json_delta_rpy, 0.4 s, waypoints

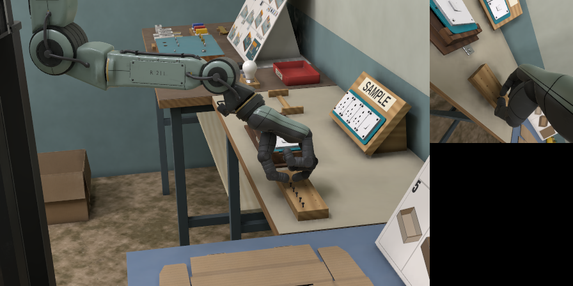R 534 -84 30, 10 -42 -90, 97 23 0, 0, tips 22 44 128, 25 69 130, 8 53 89, -13 48 79. Base. Camera 528 -1388 619, -10 93 -36, 99 9 -4

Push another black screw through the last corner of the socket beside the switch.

{"arm": {"position": {"x": 0.8, "y": -0.1, "z": -2.4}, "rotation": {"roll": 0.0, "pitch": -0.1, "yaw": 0.0}, "thumb": {"thumb_x": 0.0, "thumb_y": 4.5, "thumb_z": 0.0}, "index": {"index_x": 0.0, "index_y": -4.0, "index_z": 0.0}, "middle": {"middle_x": 0.0, "middle_y": 0.0, "middle_z": 0.1}, "ring": {"ring_x": -0.1, "ring_y": 0.3, "ring_z": -0.4}}, "base": {"forward": 0.1, "left": 0.0, "turn_left": 0.0}}
